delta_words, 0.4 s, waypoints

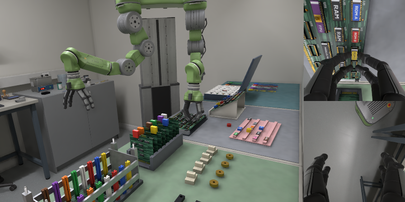R -400 285 1059, 0 100 0, 92 0 -38, 126, tips 18 -74 147, 18 74 147, -18 74 147, -18 -74 147. L 185 378 1025, -7 99 -11, 84 0 -55, 12, tips 18 14 147, 18 -15 147, -18 -10 146, -18 10 146. Base. Camera 425, -2 26 97, 100 6 0

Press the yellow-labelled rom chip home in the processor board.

R right 0 tipaway 0m500500500 L down 5 cw 1 close 1t500500500m500500500r500499500 B500500500
